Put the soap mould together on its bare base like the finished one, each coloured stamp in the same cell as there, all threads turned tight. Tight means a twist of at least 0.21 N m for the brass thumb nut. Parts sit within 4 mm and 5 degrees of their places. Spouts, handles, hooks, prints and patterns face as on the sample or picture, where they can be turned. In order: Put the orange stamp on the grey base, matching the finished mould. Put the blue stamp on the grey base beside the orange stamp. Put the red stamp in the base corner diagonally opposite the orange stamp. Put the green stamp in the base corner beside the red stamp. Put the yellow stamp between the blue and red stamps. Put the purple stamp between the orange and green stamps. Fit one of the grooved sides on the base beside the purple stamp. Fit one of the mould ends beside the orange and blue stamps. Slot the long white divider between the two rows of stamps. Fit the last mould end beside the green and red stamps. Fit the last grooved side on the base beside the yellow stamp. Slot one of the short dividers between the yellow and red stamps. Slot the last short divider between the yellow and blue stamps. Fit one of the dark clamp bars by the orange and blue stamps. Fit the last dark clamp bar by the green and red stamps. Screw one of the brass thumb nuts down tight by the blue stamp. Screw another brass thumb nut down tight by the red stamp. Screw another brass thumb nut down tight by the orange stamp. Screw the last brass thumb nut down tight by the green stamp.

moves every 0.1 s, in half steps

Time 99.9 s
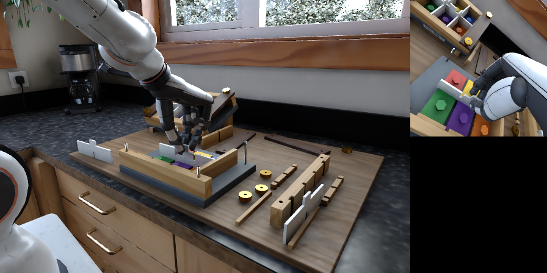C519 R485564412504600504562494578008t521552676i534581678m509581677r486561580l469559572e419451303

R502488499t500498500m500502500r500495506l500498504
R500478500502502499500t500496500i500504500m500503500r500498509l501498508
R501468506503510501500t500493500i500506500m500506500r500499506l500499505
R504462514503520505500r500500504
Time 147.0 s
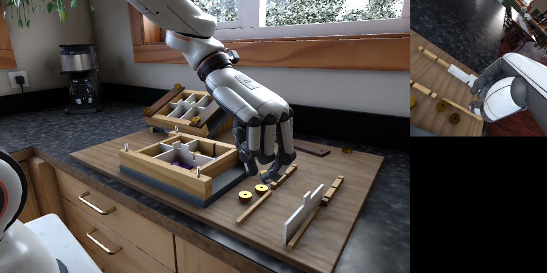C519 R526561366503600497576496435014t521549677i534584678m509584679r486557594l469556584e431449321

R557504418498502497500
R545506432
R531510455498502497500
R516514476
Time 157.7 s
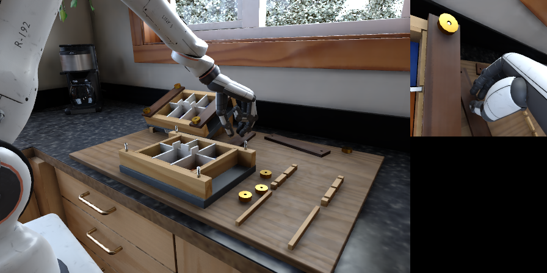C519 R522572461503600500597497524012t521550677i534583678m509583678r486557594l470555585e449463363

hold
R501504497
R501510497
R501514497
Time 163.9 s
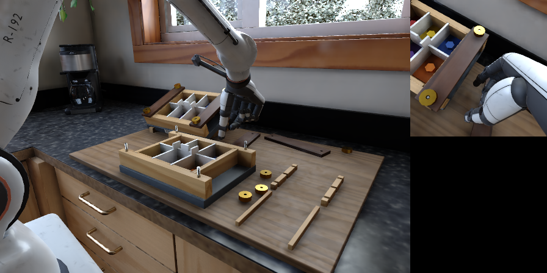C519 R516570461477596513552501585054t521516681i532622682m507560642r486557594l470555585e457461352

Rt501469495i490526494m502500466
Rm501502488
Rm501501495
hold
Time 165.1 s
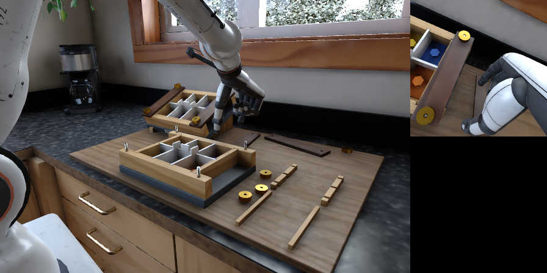C519 R518564460484597516572501569059t521510677i521618678m509562605r486557594l470555585e451457349

R502490496494530494500t500510499i500488488
R503488498494532494500t500509495i501489485
R506488499495532496500t500510489i500496491
R508490497493534497500t501509485i500499495
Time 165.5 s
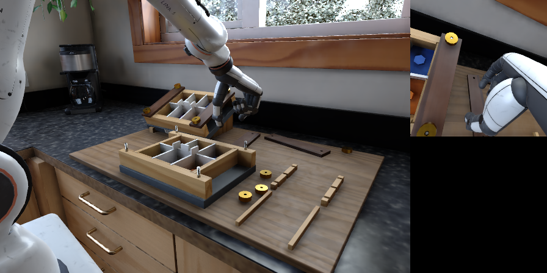C519 R519563460490598516586501550039t522523672i522605664m509562605r486557594l470555585e448457349

R510488496492542495500t501504500i500498501m500500499r500500499l500500499
R510484496491548494500t501501504i503486493m499500500r499500500l500500501
R511484498490550495500t502509494i502492493m500500501l500500501
R511486498491550496500t500504486i500501494m500500501r500500501l500500501
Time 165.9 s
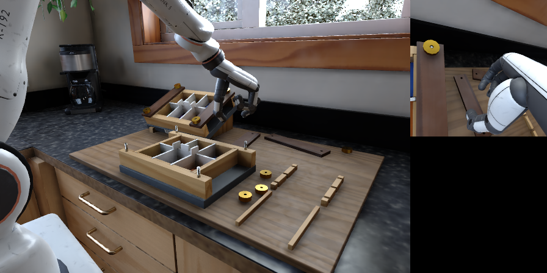C519 R522560459497599512598501519027t524530669i524595659m508562605r485557594l470555585e447459354

R511488498490550499500t498500491i498509502
R510492496490548499500t498495498
R511498498488550500500
R511508498489550502500
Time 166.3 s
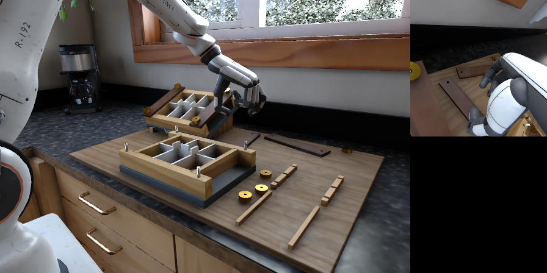C519 R525558459501600506598500482032t522530659i522604661m509562606r486557594l470555585e450465365

R511522498490548504500
R510538496492542503500
R507550496494530501500
R504556495495518503500
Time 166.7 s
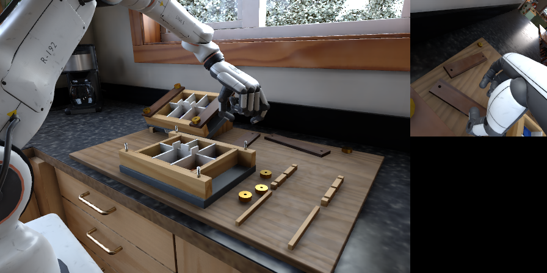C519 R527566459500600501588500453032t523530659i522604661m509562606r486557594l470555585e454475377

R502554496
R501550497500504500500
R501538497
R499520498500500500500
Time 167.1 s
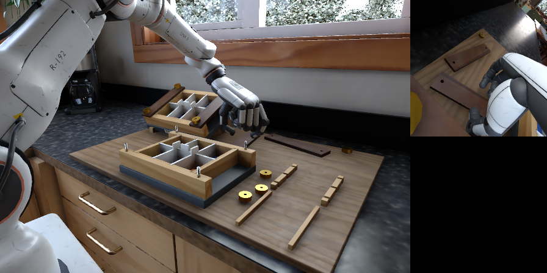C519 R527577459500600500586500449032t522530659i522604661m509562606r486557594l470555585e456480381

R500506496
hold
hold
hold
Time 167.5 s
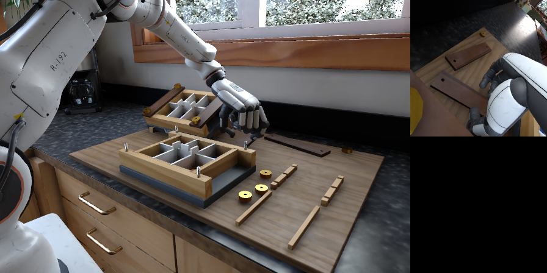C519 R527578458500600499586500449032t522530659i522604661m509562606r486557594l470555585e456480381

R499508498
R499516498
R501518497
R501512497
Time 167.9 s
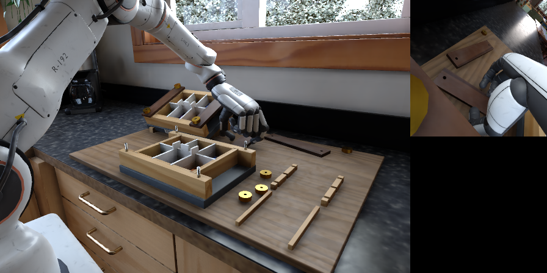C519 R527581458500600499586500449032t522530659i522604661m509562606r486557594l470555585e456481381

R501506497
Rt501503496i501497496
Rt501505496i501495496
hold
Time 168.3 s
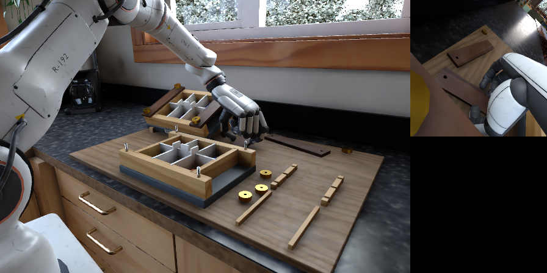C519 R527582458500600499586500449026t524533656i523600657m509562606r486557594l470555585e457481382

Ri500496499
Rt500501499i501494499
Ri501495500
Rt500501500i500499500
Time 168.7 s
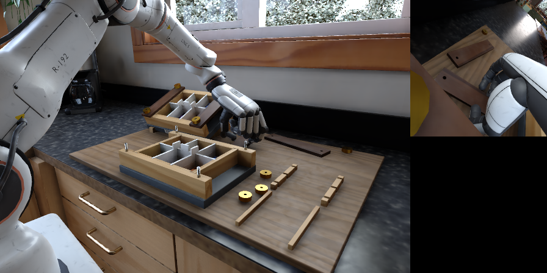C519 R527582458500600499586500449024t523534655i524596657m509562606r486557594l470555585e457481382

Rt501509498i501494498m500500498r500500498l500500498
Rt502516495i502488494m500499495r500500496l501500496
Rt502522493i503482492r500500496
Rm500500495r500500496l501501496
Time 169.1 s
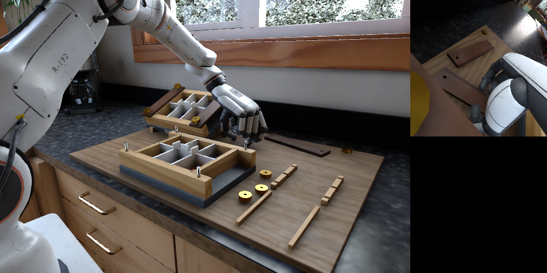C519 R527581458500600499586500449023t524535655i524597657m509561601r486557590l470556581e457481382

R500488496m500500495r500500496l501501496
R500474496t502521492r500500496
R500450496m500500496r500501496l501501497
R499432494i503481491m500500496r500501496l500501497
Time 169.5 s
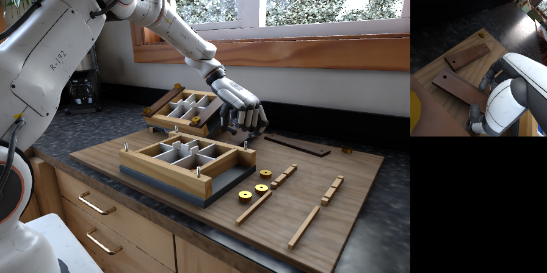C519 R527574458500600500586500449023t524535656i524597657m509561596r486557585l470557577e456480380

R495424484
R494428471m500500496r499501496l500501497
R487434449500504500500
R480444426500506500500m500501497r499501497l500501497
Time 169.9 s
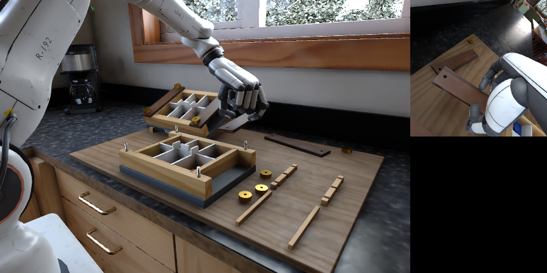C519 R525560450500600500585500448023t524535656i524597657m509561591r486558581l470558574e453472373

R473462404500506500500m500502498r500502498l500501498
R472478390498508501500
R471486384498508501500
R468488383498508501500t501521492m500501499r499502499
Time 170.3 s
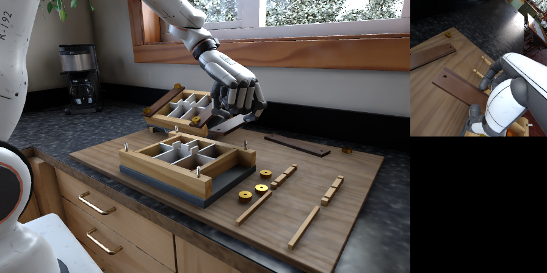C519 R518555428500600501583501444024t524535656i524597657m509563590r486560580l469559572e446459355

R468488383497508502500
R469490382496508500500
R472490390497508499500
R471492396498508501500
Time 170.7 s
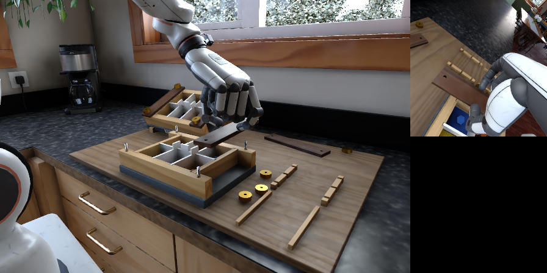C519 R511553404500600501579500439024t524535656i524597657m509564589r485561579l469559572e437451336

R477496418497506502500
R485502441
R493512469496504500500
R497518488
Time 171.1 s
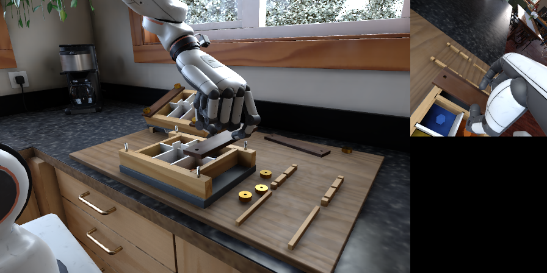C519 R508554393500600500578500437024t524535656i524597657m509564589r485561579l469559572e433450326

R501516497
hold
hold
hold
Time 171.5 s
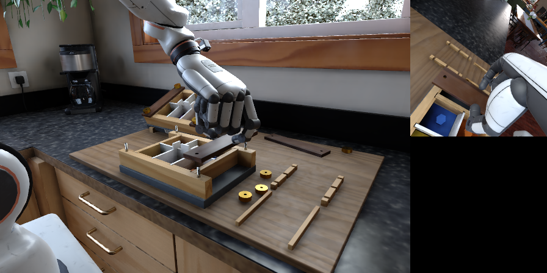C519 R508556393500600499578500437024t524535656i524597657m509564589r485561579l469559572e433450327

R501504497501498502500
R501510497
R501514497503498501500
R502514499504498502500t500521491
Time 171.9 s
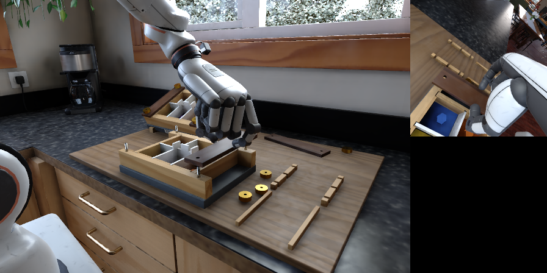C519 R508558393499600501579501438024t524535656i524597657m509564589r485561579l469559572e433450327

R502514499
R502512499
R499512498
R499510498
